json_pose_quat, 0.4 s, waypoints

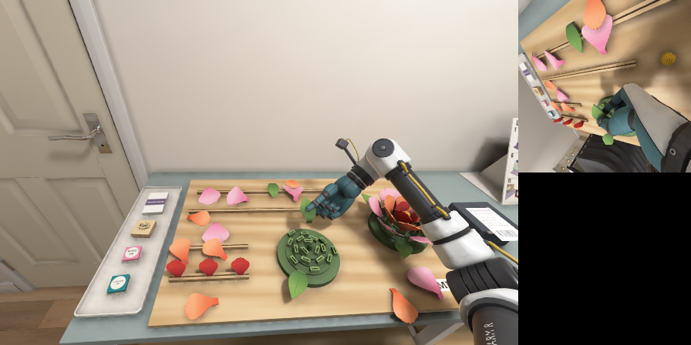R 440 -342 104, -18 98 -13, 29 -7 -95, 0, tips 16 38 124, 17 51 125, 7 45 62, -10 43 56, -22 42 51. Base. Head -24 30. Camera 132 -42 515, 73 -35 -59, -40 -91 4
{"arm": {"position": [0.440, -0.342, 0.104], "rotation": [0.661, -0.730, -0.171, -0.033], "gripper": 0.000, "thumb": [0.016, 0.038, 0.124], "index": [0.017, 0.051, 0.125], "middle": [0.007, 0.045, 0.062], "ring": [-0.010, 0.043, 0.056], "little": [-0.022, 0.042, 0.051]}, "base": [0.000, 0.000, 0.000], "head": [-0.420, 0.524]}

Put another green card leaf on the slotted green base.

{"arm": {"position": [0.439, -0.337, 0.078], "rotation": [0.668, -0.725, -0.165, -0.030], "thumb": [0.018, 0.045, 0.122], "index": [0.018, 0.044, 0.123], "middle": [0.007, 0.045, 0.063]}}
